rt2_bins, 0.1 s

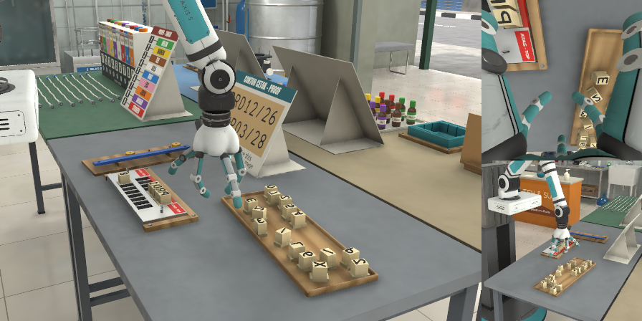R 515 -33 83, -1 2 -100, 65 -76 -2, 158, tips 0 -119 127, 112 -36 129, 16 21 147, -69 95 130, -25 -8 147. Base. Camera 197 -1053 530, 33 88 -34, 94 -34 0

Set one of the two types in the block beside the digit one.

0 139 108 128 128 128 125 0 128 128 128 128 128 128 128 128 128 128 128 128 128 128 128 128 128 128
